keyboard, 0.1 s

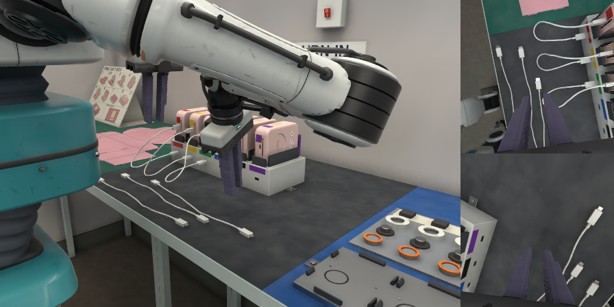R 6 284 733, 7 95 30, -49 30 -82, 19. L -193 162 894, -11 98 13, 76 0 65, 22. Base. Camera 349, 0 28 96, 100 0 0

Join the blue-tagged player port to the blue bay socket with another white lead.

R> d2 f2 s11 k3 e2 l1
